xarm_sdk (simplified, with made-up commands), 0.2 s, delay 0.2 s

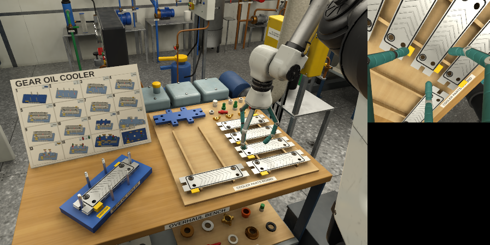R 90 -535 918, 0 0 -100, -48 88 0, 86, tips 0 -50 200, 42 25 199, -43 25 199. Base. Camera 244 213 1483, 9 -82 -56, -99 -12 1
arm.set_servo_cartesian([89.7, -534.6, 918.1, -179.9, 0.2, -151.3])
arm.set_gripper_position(417)
arm.move_thumb(0.0, -49.5, 199.6)
arm.move_index(42.4, 24.8, 199.4)
arm.move_middle(-42.9, 24.6, 199.2)
base.move(0.0, 0.0, 0.0)

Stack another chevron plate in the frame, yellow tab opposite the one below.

arm.set_servo_cartesian([23.9, -547.8, 916.4, -180.2, 0.2, -155.0])
arm.set_gripper_position(421)
arm.move_index(42.1, 25.3, 199.4)
arm.move_middle(-43.3, 25.3, 199.2)
base.move(0.1, 0.0, 0.0)
